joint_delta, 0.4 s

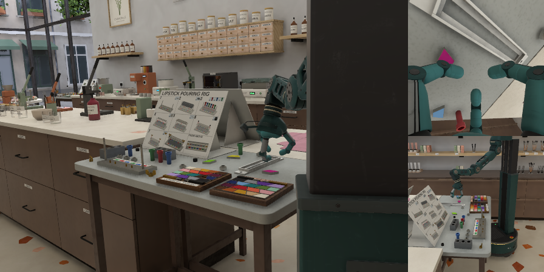R joints -15 54 43 20 -108 44, 642 174 52, 35 -3 -94, 84 -45 32, 42, tips 0 -30 137, 25 15 137, -25 14 136. Torso joints 687. Base. Camera -635 133 362, 96 21 -18, 21 -98 -5

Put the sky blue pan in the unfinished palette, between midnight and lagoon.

R550412679586555877499t500499500i501501500m500500499 B500500500
